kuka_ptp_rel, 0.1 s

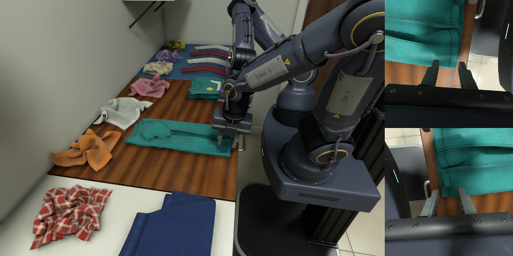R joints 6 47 66 122 -64 64 8, 307 24 854, 10 14 -98, 99 -1 10, 37. L joints 11 7 29 135 -27 40 -52, 307 139 854, 10 -14 -98, -99 -1 -10, 36. Torso joints 414. Base. Camera 286 719 1349, 18 -78 -61, -98 -21 -3

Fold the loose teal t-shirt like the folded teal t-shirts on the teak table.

R: PTP_REL {A1 -0.09, A2 0.28, A3 -0.50, A4 0.22, A5 -0.54, A6 -0.40, A7 0.27}
L: PTP_REL {A1 0.01, A2 0.57, A3 -0.30, A4 0.23, A5 -0.77, A6 -0.65, A7 0.47}
